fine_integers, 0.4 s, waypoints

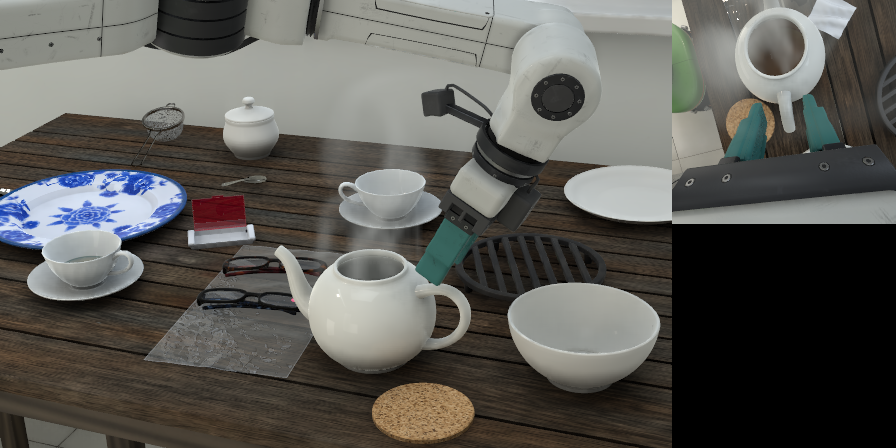R 724 -415 132, 5 48 -88, 100 -10 0, 43. Camera -238 -714 618, 84 36 -41, 38 -93 -4
72359,-41545,13204,-20414,-18502,-5235,4262

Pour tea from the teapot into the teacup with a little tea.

72233,-42331,9353,-20416,-18503,-5238,4261
